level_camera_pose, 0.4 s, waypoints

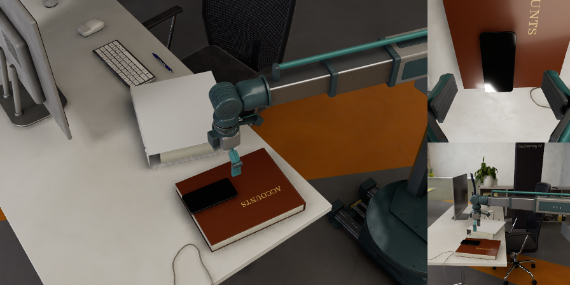R 1 1204 1018, 0 100 0, 46 0 -89, 96. Base. Camera 2112, -2 74 67, 100 3 0
R500801504500600500546500411096 B500500500

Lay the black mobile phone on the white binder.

R488826499500600500543500410096
